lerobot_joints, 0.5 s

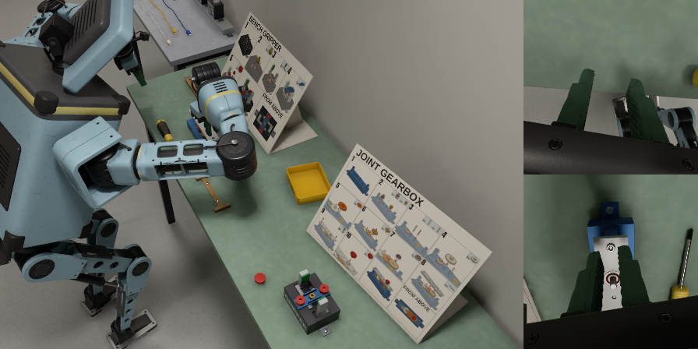R joints 126 48 -87 119 -84 94 166, 445 -198 105, 1 1 -100, -100 9 -1, 16. L joints 120 50 -78 135 -98 92 62, 421 167 114, 27 -9 -96, -37 -93 -1, 32. Torso joints 353. Base. Camera -233 -1180 1184, 45 50 -74, 74 -67 0
{"right_j1.pos": 125.8, "right_j2.pos": 48.1, "right_j3.pos": -86.9, "right_j4.pos": 119.1, "right_j5.pos": -84.1, "right_j6.pos": 93.9, "right_j7.pos": 166.3, "right_grip.pos": 14, "left_j1.pos": 119.5, "left_j2.pos": 49.5, "left_j3.pos": -78.0, "left_j4.pos": 134.6, "left_j5.pos": -98.0, "left_j6.pos": 91.5, "left_j7.pos": 62.2, "left_grip.pos": 30, "t1.pos": 353.1, "forward.pos": 0.0, "left.pos": 0.0, "turn_left.pos": 0.0}

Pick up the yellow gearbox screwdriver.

{"right_j1.pos": 140.9, "right_j2.pos": 46.0, "right_j3.pos": -87.7, "right_j4.pos": 113.0, "right_j5.pos": -70.6, "right_j6.pos": 99.3, "right_j7.pos": 164.0, "right_grip.pos": 14, "left_j1.pos": 119.8, "left_j2.pos": 32.0, "left_j3.pos": -79.9, "left_j4.pos": 126.3, "left_j5.pos": -91.5, "left_j6.pos": 88.8, "left_j7.pos": 25.0, "left_grip.pos": 50, "t1.pos": 353.4, "forward.pos": 0.0, "left.pos": 0.1, "turn_left.pos": 0.0}
